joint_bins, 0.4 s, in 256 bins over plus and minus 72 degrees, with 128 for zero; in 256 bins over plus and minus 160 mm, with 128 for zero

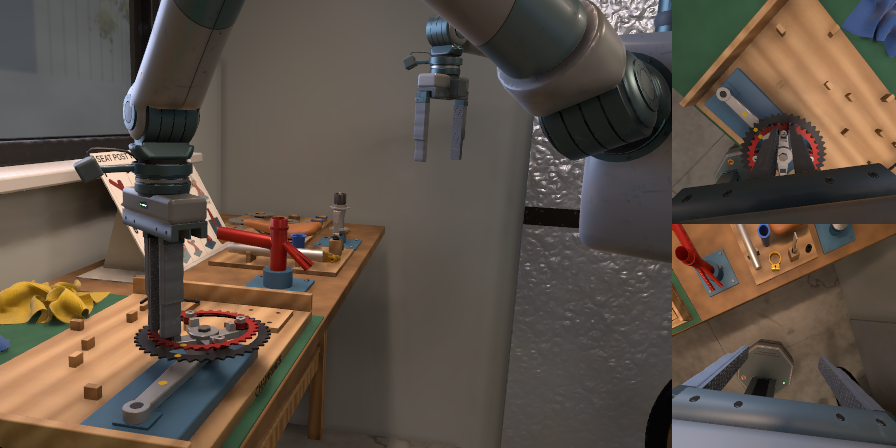R joints 111 32 -91 113 -70 92 -99, 510 -113 1087, 0 0 -100, 0 -100 0, 128. L joints -23 124 -15 108 116 -45 95, 444 590 896, 0 0 -100, 100 -7 0, 20. Torso joints 670. Camera -173 958 1158, 66 -73 -18, -73 -68 4

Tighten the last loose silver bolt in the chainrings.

128 128 128 128 128 128 128 255 127 130 127 128 130 130 140 41 128
